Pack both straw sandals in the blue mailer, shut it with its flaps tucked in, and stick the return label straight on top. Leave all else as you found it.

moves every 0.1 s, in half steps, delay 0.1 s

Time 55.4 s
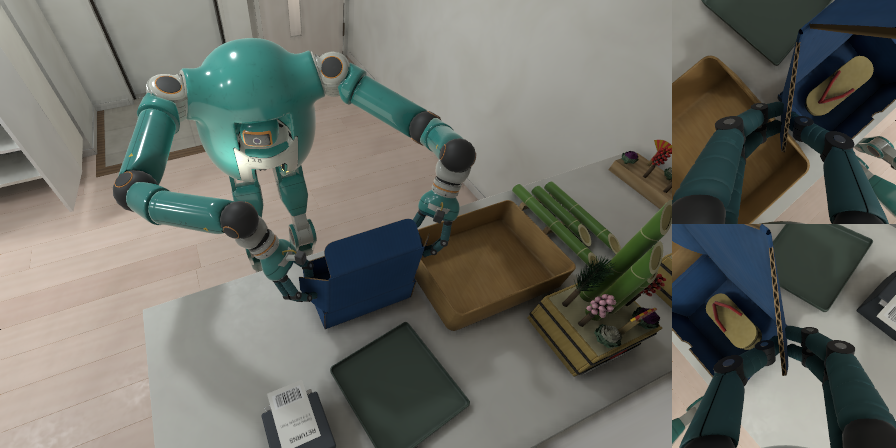C550 R482680358556581481459507409000t500493644i512508646m488509646e385648403 L549680387478590463407492535000t500507645i512493646m488492646e562658476

R516502518515528486500 L479502501502470523500
R518502516515526486500 L479504501501470521500
R518502513512526486500 L479504498498470521500i500510495m500510496
R519502515510528485500t500514493m500490496 L480504496498468521500
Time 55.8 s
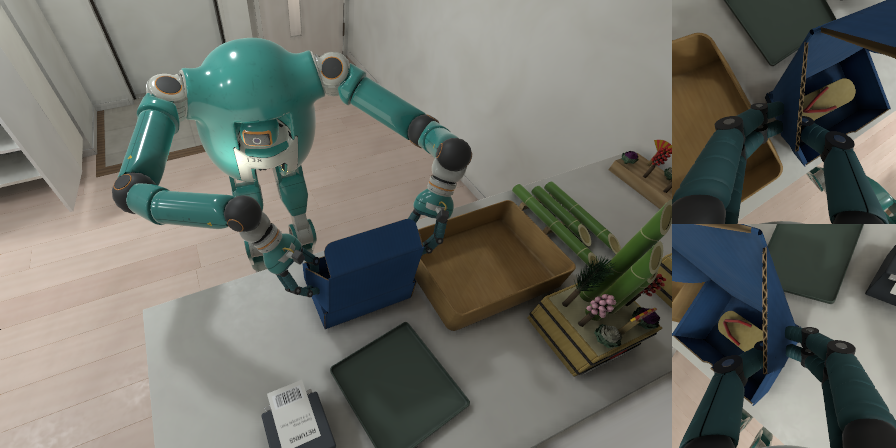C550 R485680361558578477440522423000t500492645i512508646m488507645e384651403 L545680387474587459403476510000t500508645i512493646m488493645e562663478

R519502515510528485500 L480504496496470523500
R521502514509526483500 L480504496494470520500
R519504515504524480500 L480506499489472518500
R518508516498524480500 L479508501484472515500
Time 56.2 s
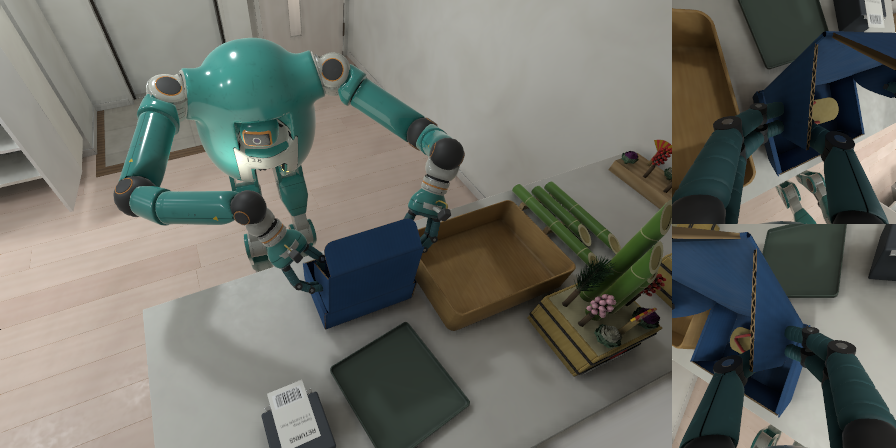C550 R488680363561573469429533438000t500492645i512509646m488508646e382655404 L541681387473582450408463489000t500509646i512492646m488493645e563668483

R519510521491524481500 L477510502478472509500e497550535
R519514523487524482500 L476514503476474503500
R516518526480520481500e504566519 L476518509472480499500
R512520527474514481500e500588530 L475522515468488495500t500483492m500510497
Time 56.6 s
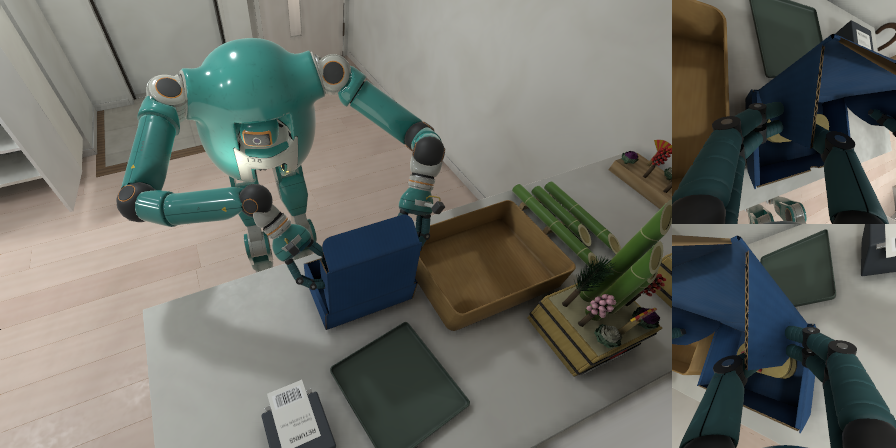C550 R489682366561564454422537449000t500491646i512509646m488509646e382660405 L538682388481574436413457476000t500509646i512492646m488492645e563676489

R509524527470506482500e494596538 L478526518466496493500
R506524524468498483500e487594545 L482528516465502492500
R501526521469488485500e477584546 L487530515468510489500
R497524517469482490500e467570544 L491530517472518485500
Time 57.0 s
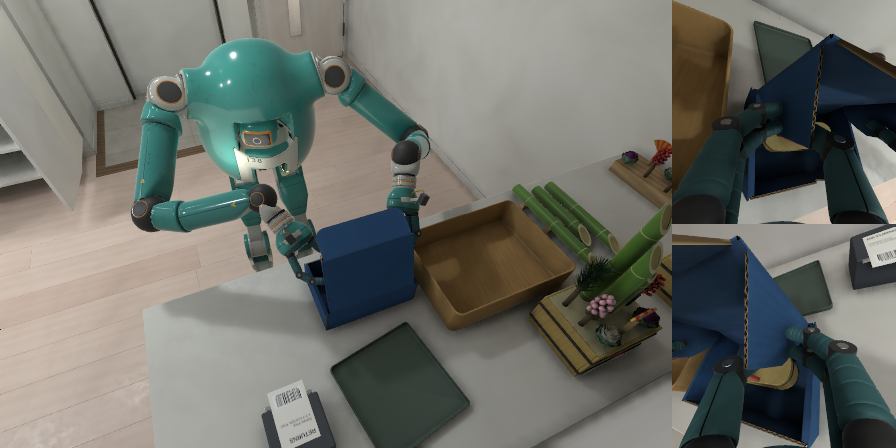C550 R489687370563543435422534447001t500491646i512509646m488509646e379683414 L536687392492556418411459481000t500509646i512491646m488492646e561688505

R495524513470476497500e462550535 L495528515477524481500
R495520510474474502500e462530527 L500524511481526479500
R498512507484480501500e475514515 L497516506491520487500
Rt500516491i500490497m500488496
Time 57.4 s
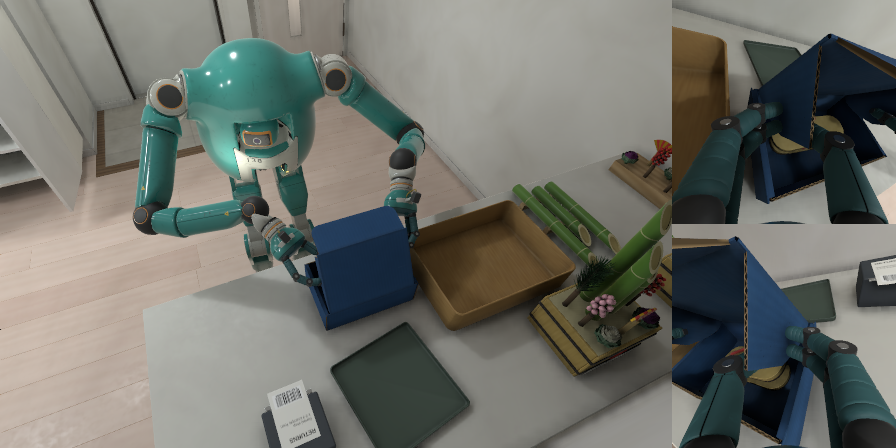C550 R486690372570531436429522433001t500492646i512509646m488509646e373689419 L536690395489545412405469496000t500509646i512491646m488492646e561690514

L493504498499506501500
hold
hold
Rt500515492m500489497 L494504497t500487493i500509497m500508497
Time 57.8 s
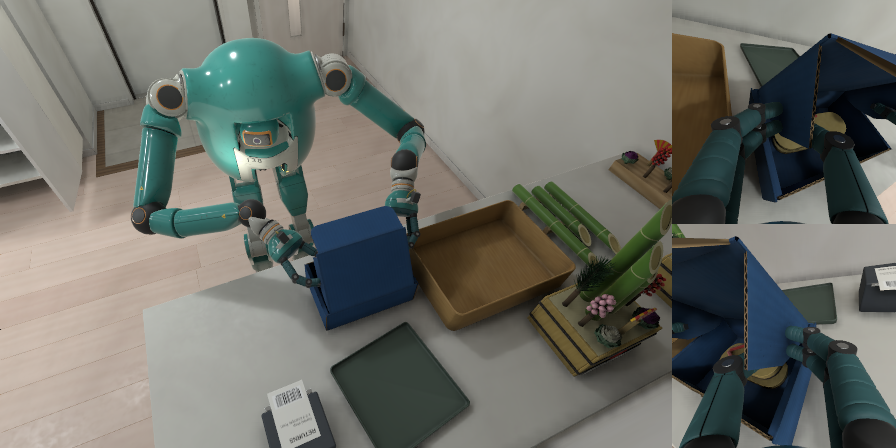C550 R486691372572530437431520431001t500492645i512509646m488509646e372690420 L537691395487544411404471499000t500509646i512491646m488492646e562690515

Rt500514493i500492498m500490497 L496504498t500496498i500503499m500503499
Rt500513493m500491497 L500504500t500501500i500499500m500499500
Rt500512494i500493499m500492498 L503504500t500502500i500498500m500498500
R507502505i500494499 L507504502t500503499i500496500m500496500
Rt500511494i500495499 L507504502t500503499i500496500m500495500
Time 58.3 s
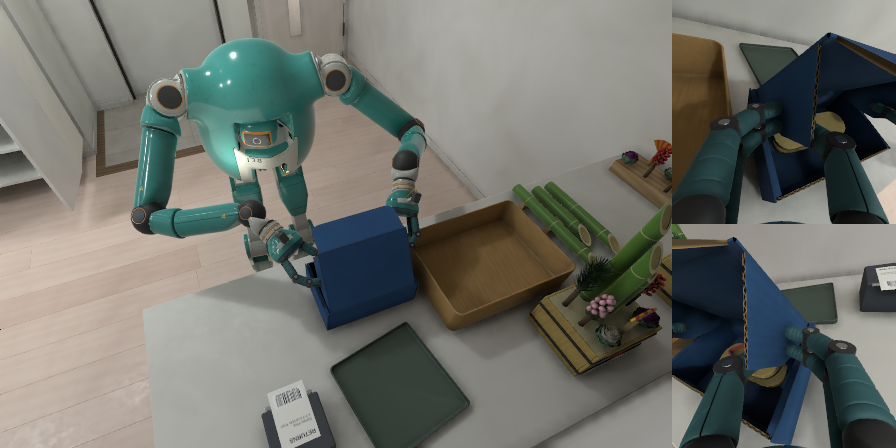C550 R486691372572529438431520430001t500491646i512509646m488510646e372690420 L537691395486544411404470500005t500511646i512489646m488490646e562689516

Rm500493498 L507502502t500511500i500489501m500489501
Ri500497499 L503500506t500509500i500488501m500488501
L493500525t500505500i500491501m500489501
L484500548t500503499i500497500m500491500
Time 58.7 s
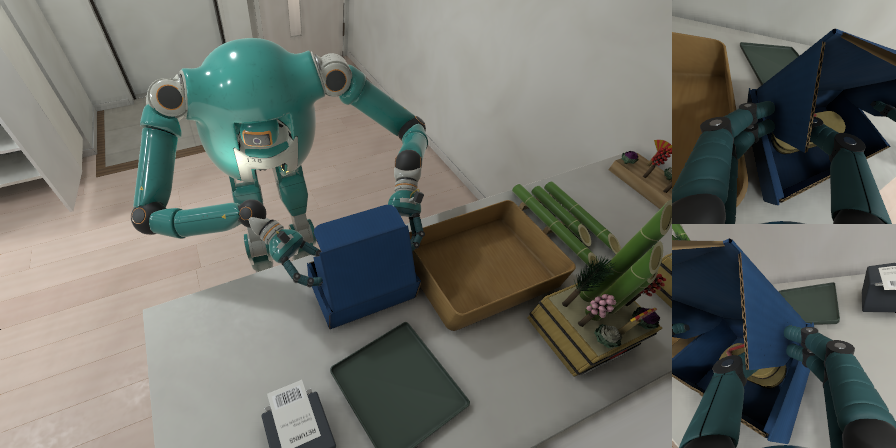C550 R487691372573529438432521430000t500491646i512508646m488509646e372690420 L538691397485544411404470501025t500520646i512478646m488478647e563689519

L479500557t500511499i500491500m500486499
Rt500511495 L480500554500504497500t500519500i500484500m500484500
L487496539505514490500t500523500i500478500m500481500
L495490527506524483500i500485500m500489500
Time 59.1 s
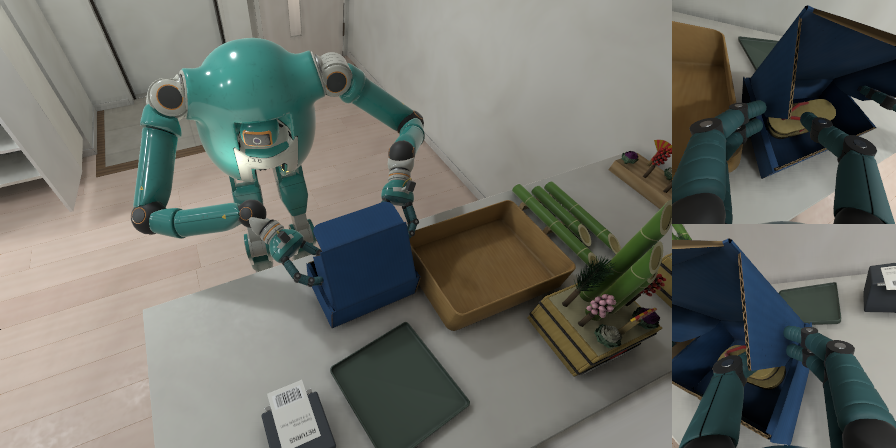C550 R487691373573529439433521429000t500491646i512508646m488509646e372690420 L534691408484545412404472503053t500534646i512466647m488463647e564686528

L501478518506530480500
L502466514506530480500i500497500
L502452509506530480500
L501444507508530482500
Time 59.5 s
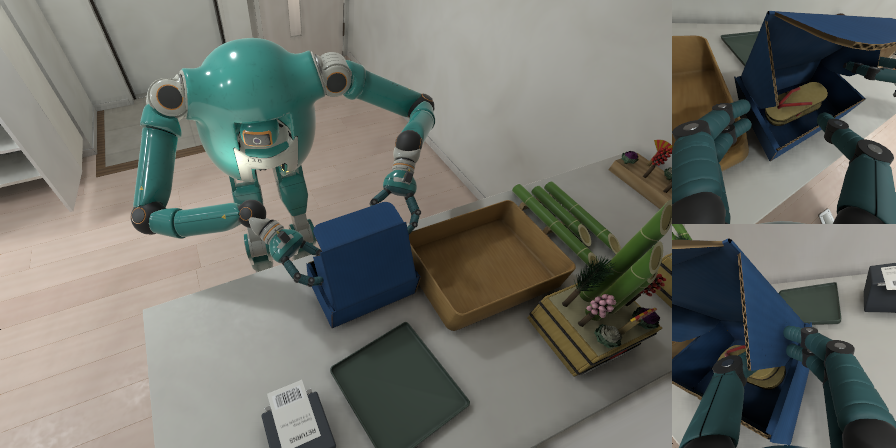C550 R487691372573529439433521429000t500491646i512508646m488509646e372690420 L533686413473552419404485522075t500547645i512455647m488454646e573669529

L500438503508530482500
L497436500505530482500
L495436494505530482500
L492438488506530480500
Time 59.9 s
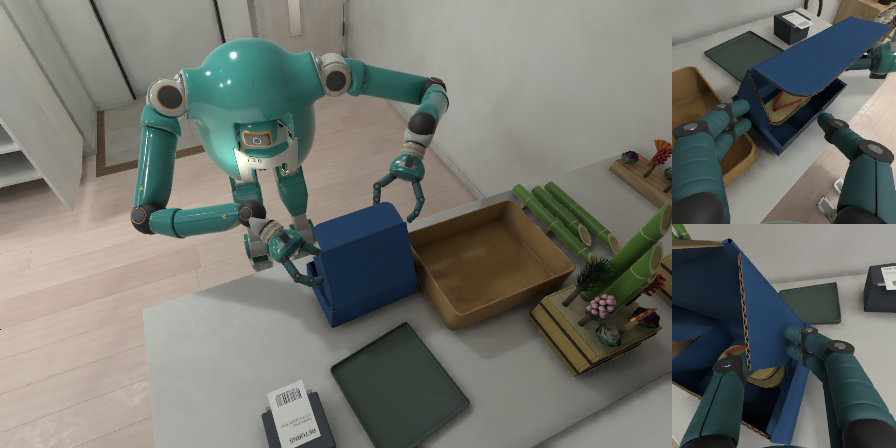C550 R487691372573529439433521429000t500491646i512508646m488509646e372690420 L533673413464560428410497543075t500547645i512454647m488454646e576656523

L485442481506530480500
L483448475508530482500
Rm500494499 L477456469508528482500
L472462464506528480500
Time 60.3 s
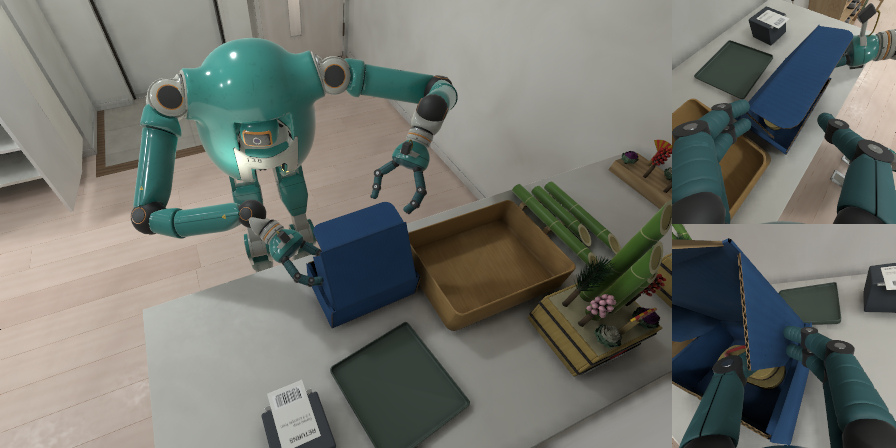C550 R487691372573529439433521429000t500491646i512508646m488509646e372690420 L530661409458568440422506562075t500547645i512454647m488454646e576650507

L466470458506528480500
L462478450506530480500
L455490443506530480500
L449500436506528480500
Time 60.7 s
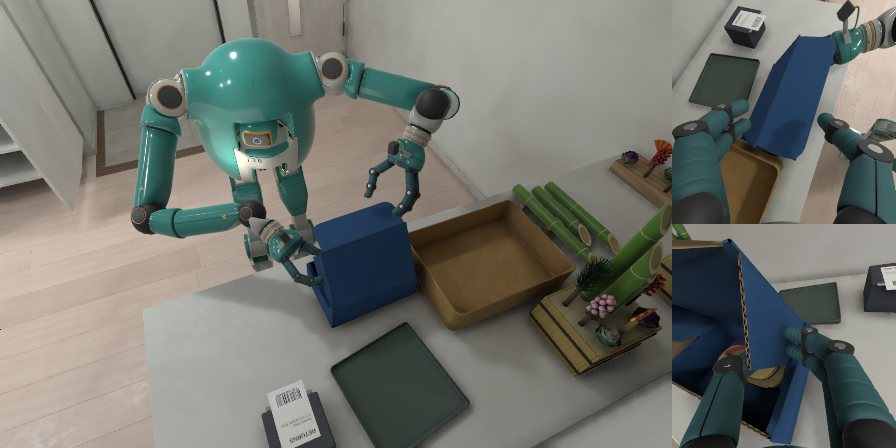C550 R487691372573529439433521429000t500491646i512508646m488509646e372690420 L522656400457577453439514578075t500547645i512454647m488454646e569647485

L445510431506528480500
L445516434505526482500
Ri500499500 L463512458502516487500
L488504484
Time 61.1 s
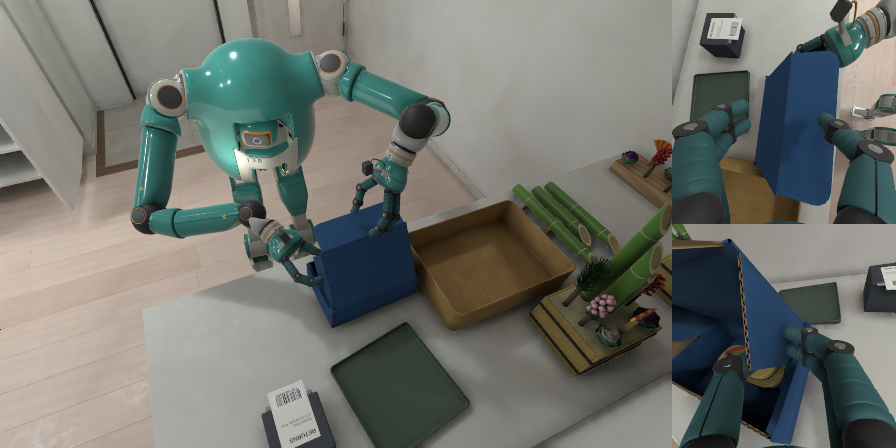C550 R487691372573529439433521429000t500491646i512507646m488509646e372690420 L511658387459584465458517589075t500547645i512454647m488454646e558644467

hold
hold
hold
hold
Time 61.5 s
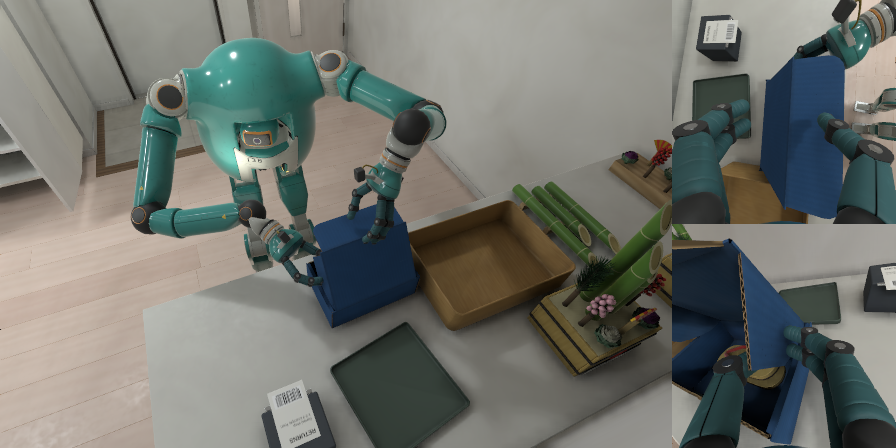C550 R487691372573529439433521429000t500491646i512508646m488509646e372690420 L510658386460585465459518589075t500547645i512454647m488454646e558644467

L504518510503496503500
L506534519506492503500t500501500m500499500
L508540517508492503500
L508534512513494505500t500501500i500499500
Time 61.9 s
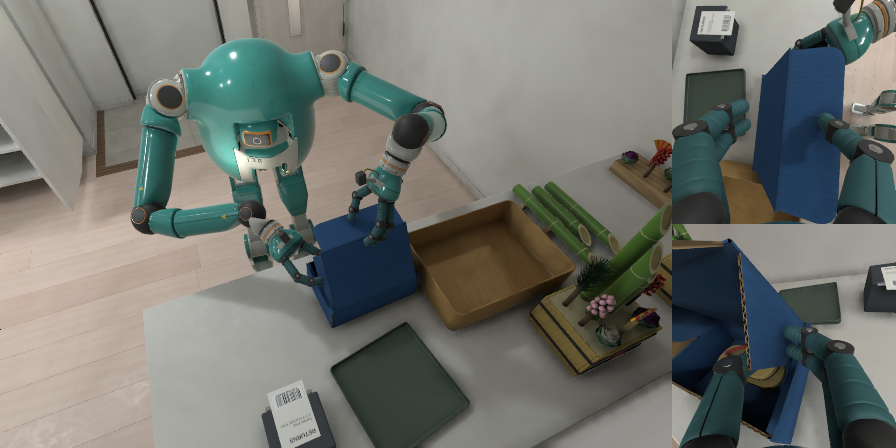C550 R487691373573529439433521429000t500491646i512508646m488509646e372690420 L511664389460585466455514588076t500547645i512454647m488454646e560647470

L506532503518496508500t500502500m500499500
L503530497519500509500t500503500i500498500m500498500
L502528493519500509500
L502528493521500508500t500504500i500498499m500498500
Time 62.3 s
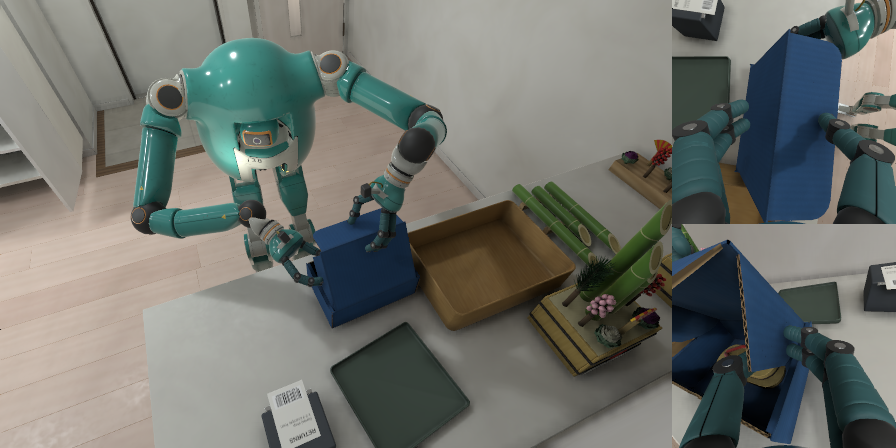C550 R487691373573529439433521429000t500491646i512508646m488509646e372690420 L512670389455586478453498588079t500549645i512453647m488453646e558649468

L503530492521500508500i500498499
L506534489521500508500t500503500i500498500m500498500
L506534489519500509500
L505532487518500508500m500499500
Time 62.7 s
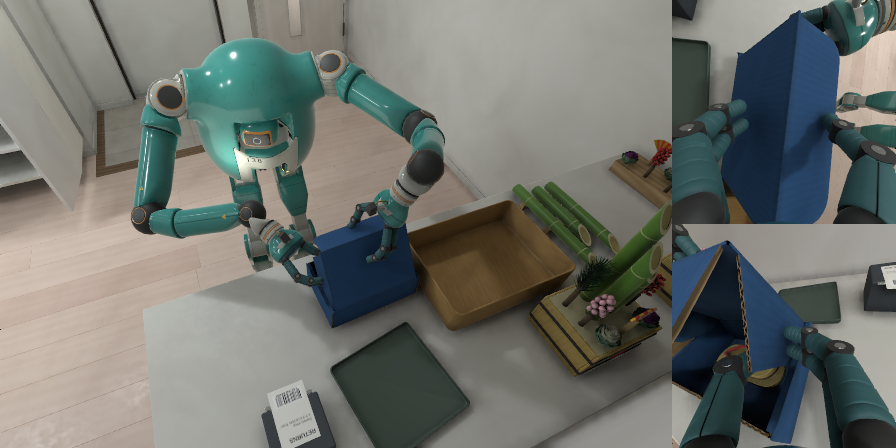C550 R487691373573530439433521429000t500491646i512508646m488509647e372690420 L513676387449586491454481587085t500553645i512451646m488451646e553649462

L505530490513500505500t500500501
L505526490t500498501i500501500
L505524490t500496501
L505522493t500495501
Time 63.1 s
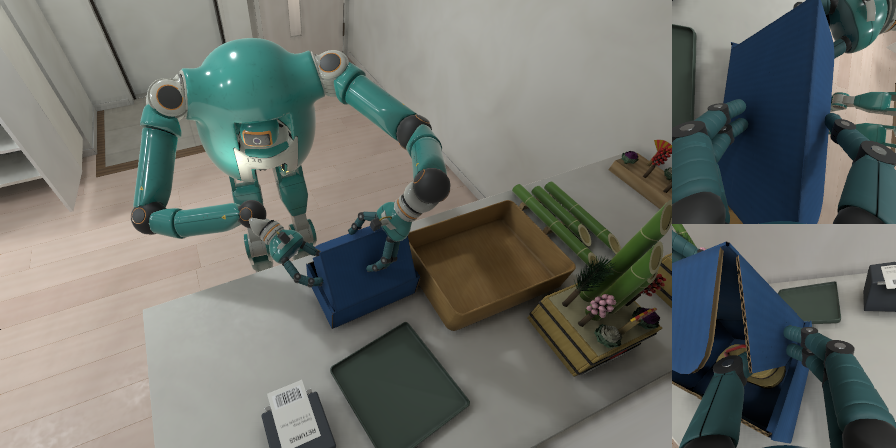C550 R487691372573530439433521429000t500491646i512508646m488509647e372690420 L514681386446584497455475586087t500554645i512451647m488451646e550650459

L503516494t500494500i500502500m500503500
Lt500492500i500505500m500506500
Li500504500
L500506500
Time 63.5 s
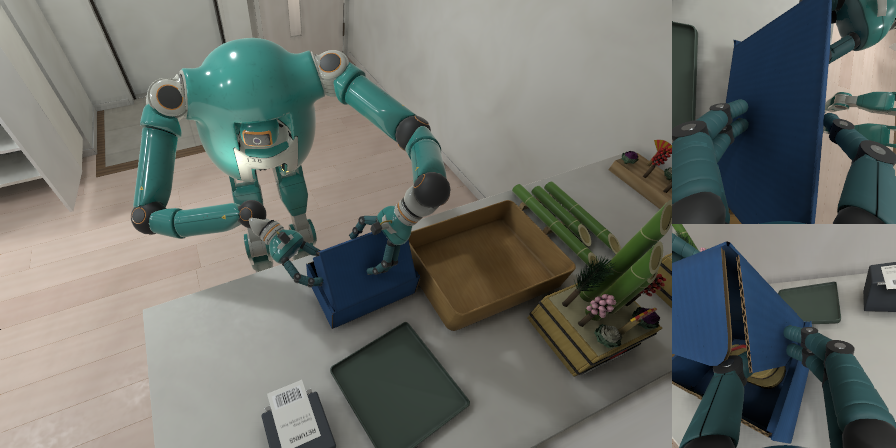C550 R487691372573529439433521429000t500491646i512508646m488509647e372690420 L514682385447585496455475586082t500551645i512454647m488452646e550651459

Rt500510495m500495499 Lt500496500i500500501m500503500
Rt500505498i500499500m500498500 L500508503497500497500t500497500i500499500
R499500499t500499500i500501500m500501500e501510507 L500510503494500497500t500498500m500502501
Rt500498500i500502500m500502500e502516511 L498510504494500497500t500499500m500501500
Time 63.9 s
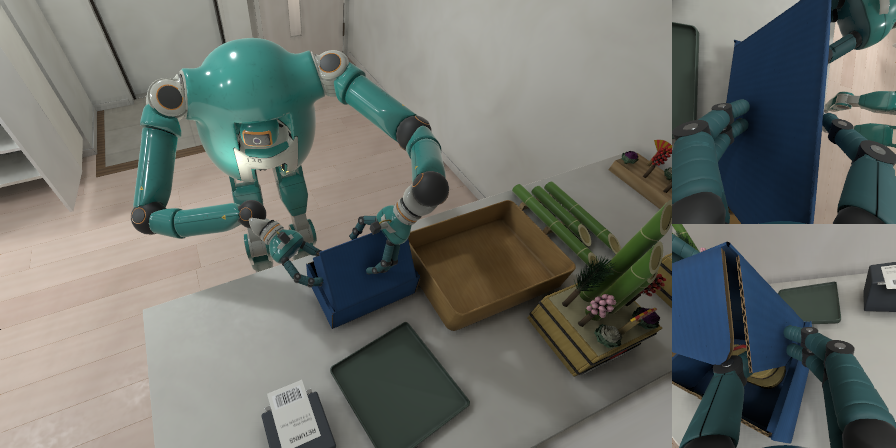C550 R487691372573529439433521429002t500490646i512508646m488510647e372691421 L514682385448585494454478586082t500551645i512454647m488451646e551651460

R499502499t500497500i500503500m500503500 L498510504494500497500t500501500m500501500
R499502499t500497499i500505500m500504500e501512510 L500510503494500497500m500501500
R499502499t500493499i500507500m500506500e504516513 Lt500499500m500501500
R490502515t500493499
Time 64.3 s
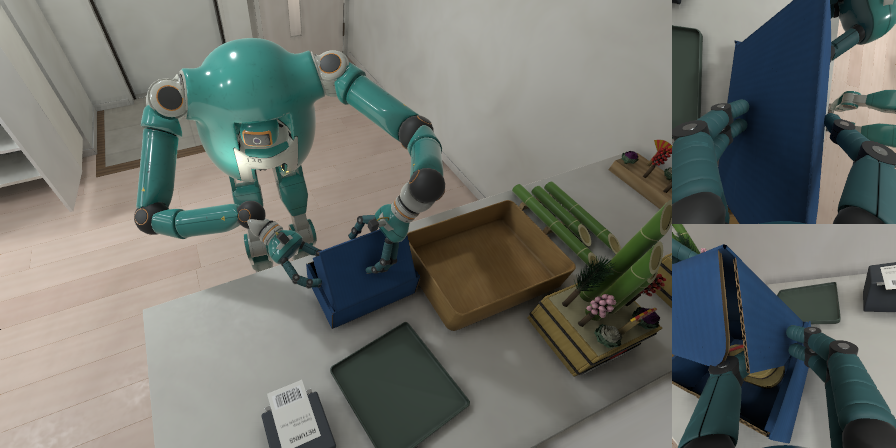C550 R486692372574529439433521429011t500486646i512513646m488514647e373694423 L514683386449586491454482587085t500554645i512454647m488450646e552652462

R477502540t500493499m500503500
R468500551t500497500i500502500 Lm500501501
R463500551t500501500 Lt500496501
R444492528e444498513
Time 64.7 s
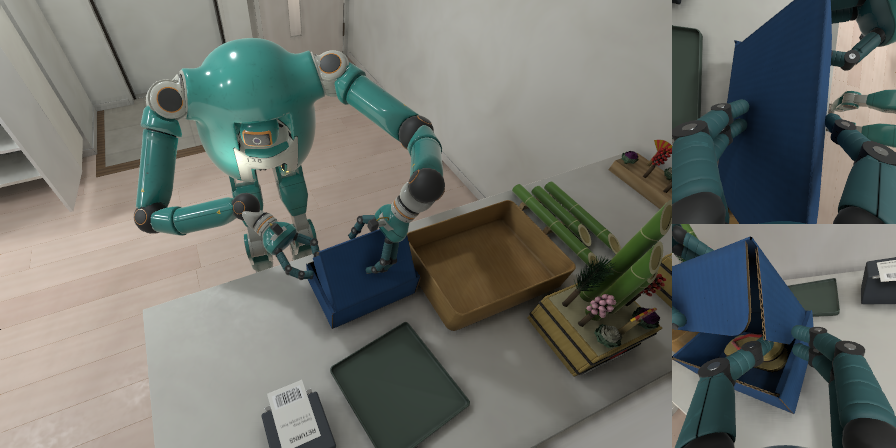C550 R480692382574529439433521429020t500480645i512517646m488517647e367698428 L514683386449586491454482587085t500554645i512454647m488450646e552652462

R421482497e418472502 Lt500495501
R413464468e413450491 Lm500502501
R424446456e423434481 Lt500494500
R450454464 Lm500503500
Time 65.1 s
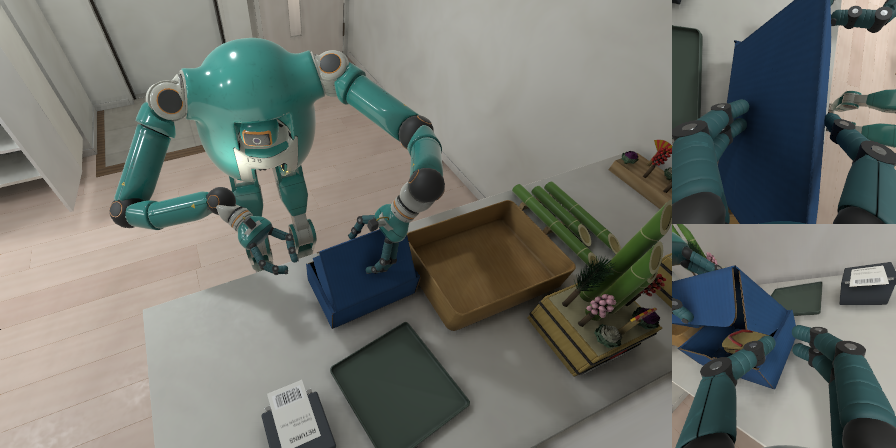C550 R463684378574529439433521429018t500482645i512517646m488517647e350689427 L514683386449586491454482587085t500553645i512454647m488450646e552652462

R479478484 Lt500494500
hold
Lm500503501
hold
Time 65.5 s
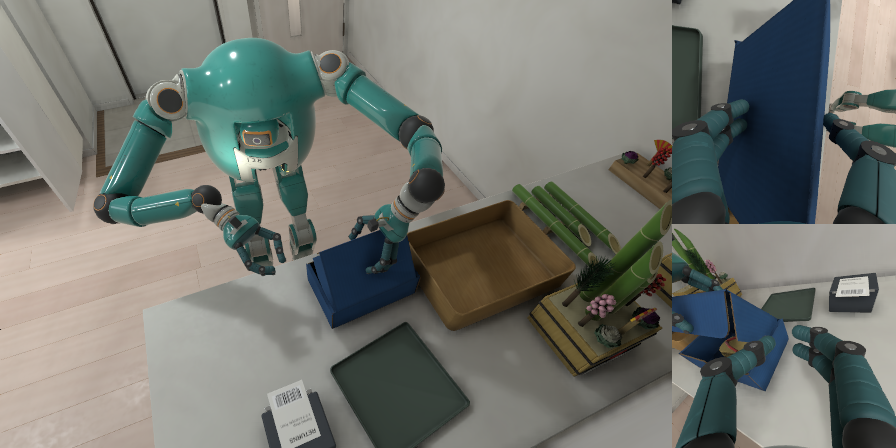C550 R461681376574529439433521429018t500482645i512517646m488517647e347686426 L514683386449586491454482587083t500552645i512454647m488450646e552652462

Lt500494501m500504501
R501502499
R503502497
hold
hold
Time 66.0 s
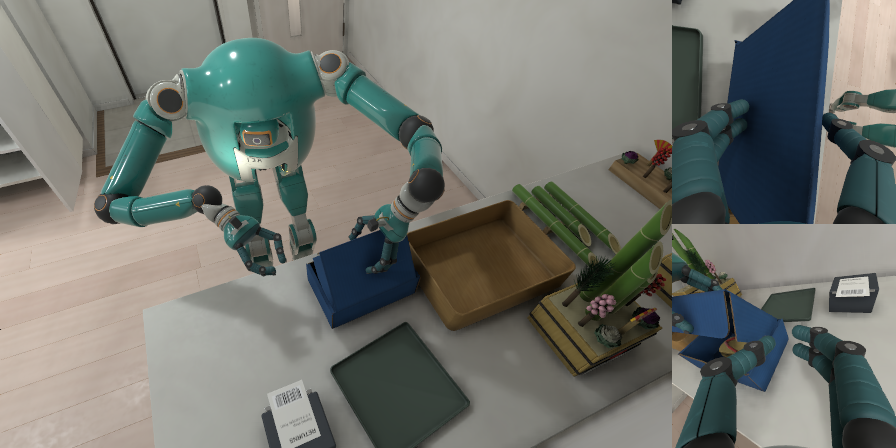C550 R461681376574529439433521429018t500482645i512517646m488517647e348686426 L514683386450586491454482587082t500551646i512454647m488450646e553652462

L501514507489498494500
L499522514475498488500t500494500i500504500m500505501
L498524518469498487500t500493500i500505500m500505501
L499522517472498488500m500505500
